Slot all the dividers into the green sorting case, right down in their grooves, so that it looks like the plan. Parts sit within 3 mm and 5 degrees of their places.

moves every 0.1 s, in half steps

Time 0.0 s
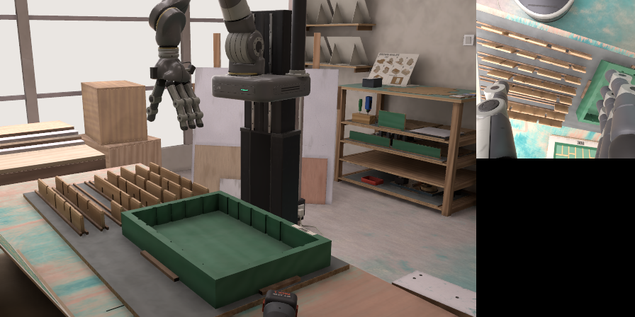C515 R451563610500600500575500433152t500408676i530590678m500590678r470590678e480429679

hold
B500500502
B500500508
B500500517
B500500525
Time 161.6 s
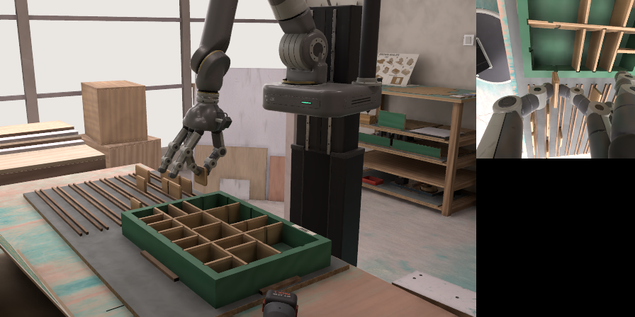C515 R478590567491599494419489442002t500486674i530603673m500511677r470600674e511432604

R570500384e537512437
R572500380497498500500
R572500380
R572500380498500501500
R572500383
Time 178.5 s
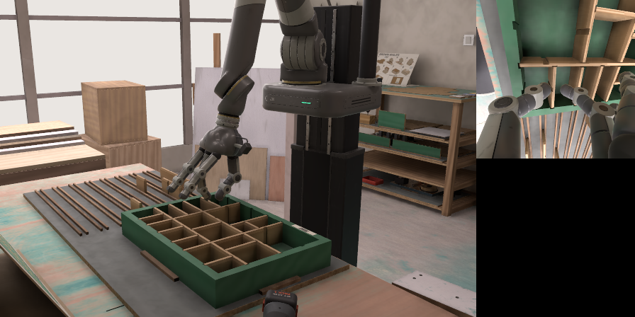C515 R484601556480597488421477443016t500480675i530611668m500518678r470610669e522441581

R469456551502500496500i500513490r500508494
R456478571504500495500i500510492m500501500
R447492578502500493500r500505496
R447498583i500505496r500505496
R447500586502500496500r500505496e442498572
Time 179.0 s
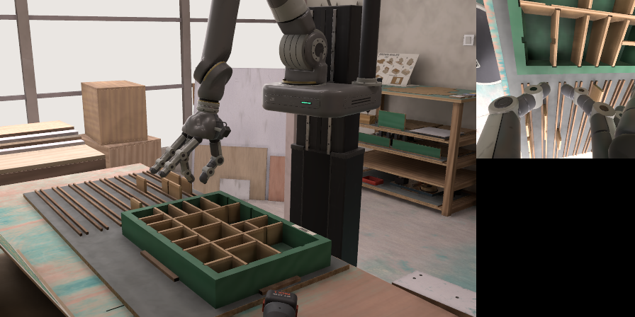C515 R471596576484598490421481442017t500479676i530624657m500519678r470619662e508435601

R447500586504500495500r500505496e449500572
R447500586502502493500r500505495e453502571
R443500591502502493500e459504574
R441502598504500495500r500504496e463508573
R445506590502500496500r500503497e467512563
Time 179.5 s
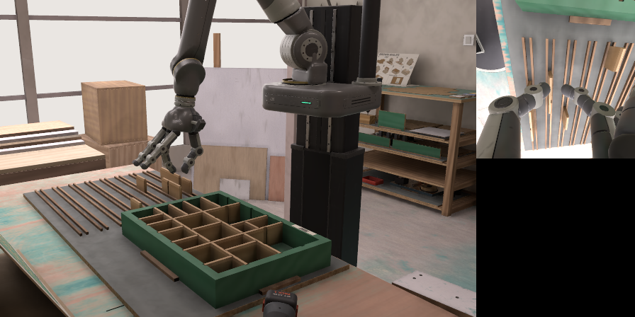C515 R456596601490599493419487442017t500479676i530625657m500519678r470620661e496436621

R455510572502500496500r500503497e470514550
R470514546e475516529
R487520522r500503497
R498522507r500503497
R500522500r500503497
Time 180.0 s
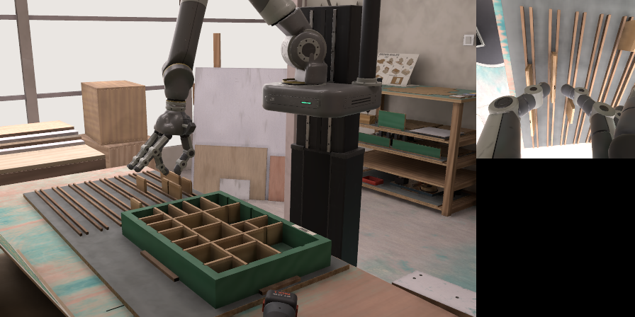C515 R450601609491599493419489442017t500479676i530625657m500519678r470617664e489440628

R499514498r500503497
Rr500504496
hold
Rr500506495
hold
R500508500
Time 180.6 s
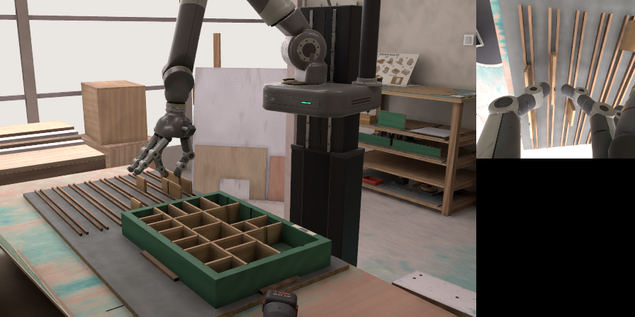C515 R450603609491599494419489442017t500479676i530625657m500519678r470617664e487441627

R500518500r500505496
R500524500r500505496
R500528500t500502500m500498500r500506494
R500528500t500504499i500499501m500495498r500504496
R500526500t500501500i500499500m500499500
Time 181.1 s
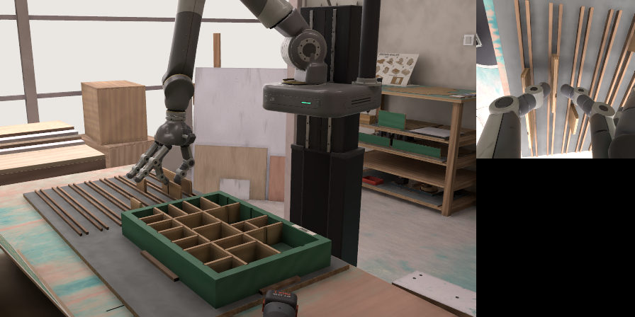C515 R450609609491599494419489442014t500480676i530625657m500518678r470621661e482446625

R500518500t500504500m500496500r500504496
R503512500t500504500i500501499
hold
R500502500t500504500m500496500
Rt500499500m500500501
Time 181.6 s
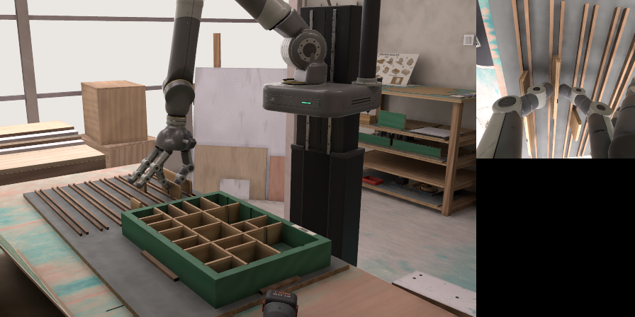C515 R450612609491599494419489442007t500484676i530622659m500515678r470620661e480448624

Rt500508496i500501499m500486494r500503497
R500498500t500518491i500497503m500471484r500499500
R500490500t500526486i500493506m500461476r500496503
R500478500i500491507m500463478r500495504
R500454500i500491507r500496503
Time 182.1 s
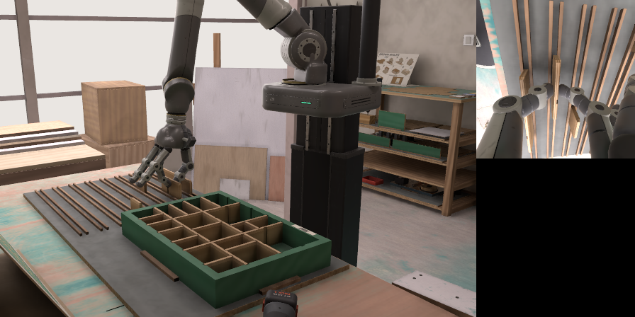C515 R450610609491599494419489442002t500486674i530617664m500512677r470612667e482446625

R502428499i500493505m500463478r500497502
R504418495500504500500t500524488i500494504
R508422487499508498500i500497502r500499501
R523446465500520497500i500496502
R537474439502536499500i500496502e542478453
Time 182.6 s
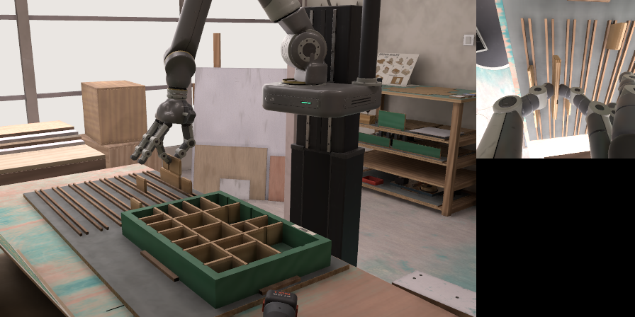C515 R452591606490599494415489449002t500487674i530608670m500512677r470607671e498433626

R546492422500544500500e532490440
R549498420500546500500i500495503e532494436
R549500422500548500500i500494503e532498436
R549500422500548500500e531500439
R551500421500548500500e532502443
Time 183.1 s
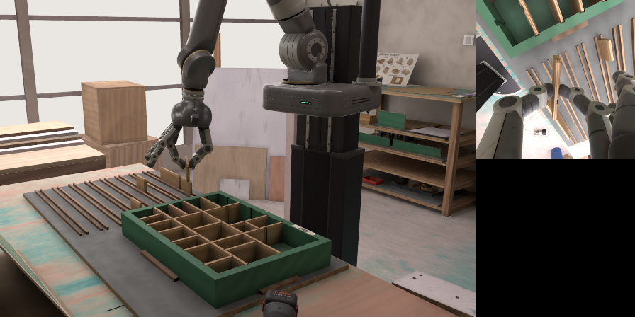C515 R466590585489599499401489490002t500487674i530600674m500512677r470608670e508432609

R552500420500548500500i500497501e532504446
R551500416500550500500e536508442
R553500412500552500500i500497501e542510436
R558500405500556500500e548514434
R562500400498560501500e552516433
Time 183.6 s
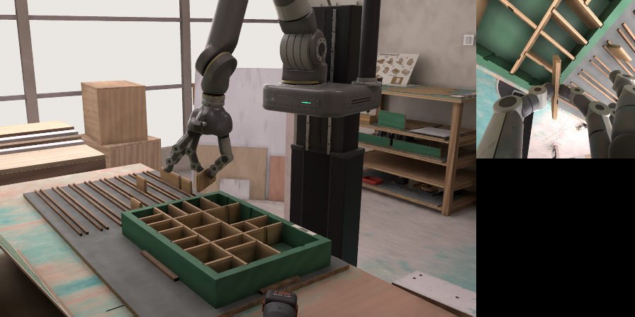C515 R481590561489599505409488539002t500487674i530596676m500512677r470608670e519434593

R565500398498562501500e552520436
R562500403500560500500e545524440
R551504418500550500500e535526451
R537510439500536500500e525524461
R522514466500520500500e511520472
